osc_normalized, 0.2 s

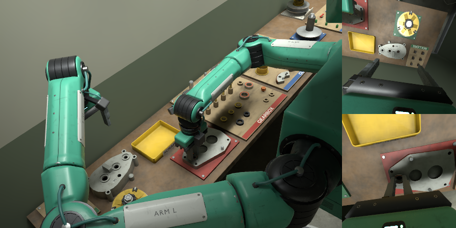R 453 92 34, 0 0 -100, -1 -100 0, 19. L 596 348 262, 1 -1 -100, 0 100 -1, 110. Base. Camera -32 628 880, 54 -51 -67, -75 -66 -10

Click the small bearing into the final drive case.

[0.014, -0.089, 0.115, -0.003, 0.004, 0.001, 0.65, 0.009, 0.005, -0.007, 0.000, 0.000, 0.000, -1.00, 0.000, 0.000, 0.000]
